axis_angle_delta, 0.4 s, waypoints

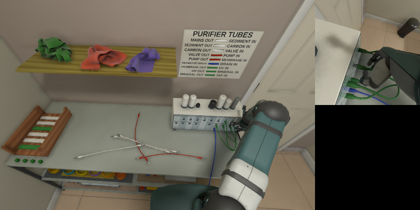R 604 -348 930, 45 41 -80, -21 -82 -54, 11, tips 18 29 107, 18 66 108, 7 43 74. Base. Head 2 48. Camera 19 176 1794, 67 2 -74, 4 -100 0

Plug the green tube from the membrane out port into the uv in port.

position: -0.3 0.3 -0.2; rotation: -0.31 -0.75 -0.58 1.9; gripper: 0.8; thumb: 0.0 0.3 -0.1; index: 0.0 -0.4 0.0; middle: 0.0 0.0 -0.1
base: 0.0 0.0 0.0
